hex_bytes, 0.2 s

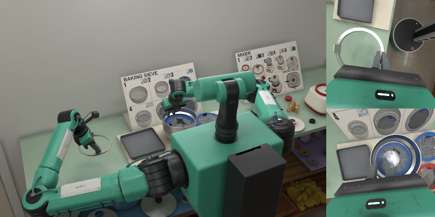R 14 1143 1598, -16 91 38, 91 -1 41, 20. L -308 1113 1301, 41 90 16, 38 -1 -92, 4. Base. Camera 1314, -1 57 82, 100 2 0

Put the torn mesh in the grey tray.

7F87FF81E800800800D13800800800800800800FFE800800800
